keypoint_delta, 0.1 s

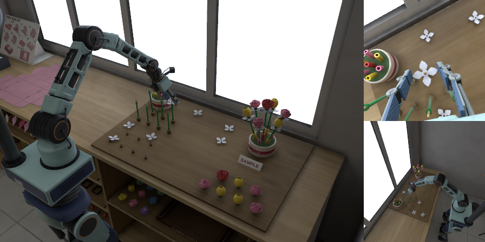R -86 984 1515, 32 90 30, 67 1 -74, 62. Base. Camera 1152, -2 60 80, 100 3 0

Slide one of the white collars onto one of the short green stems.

R501504500503500497497500504 B500500500
